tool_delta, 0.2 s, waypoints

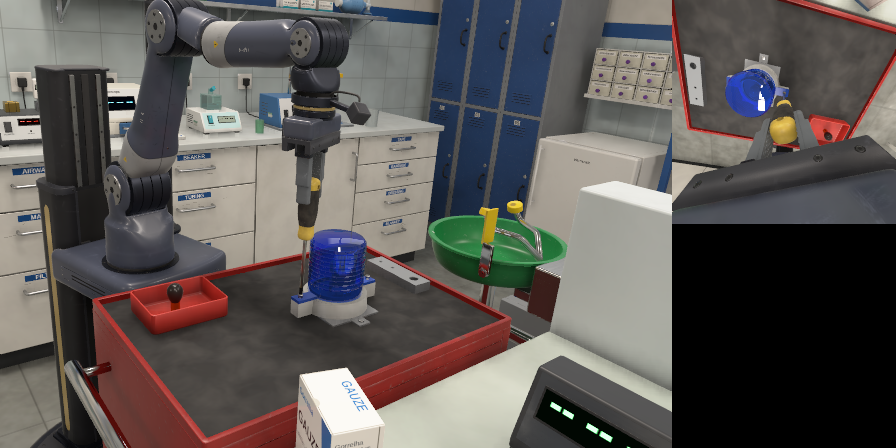R -25 250 869, 0 100 1, -39 0 -92, 31. Camera 1358, 2 33 95, 100 -7 0

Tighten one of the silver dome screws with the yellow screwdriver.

R499503503499500558491
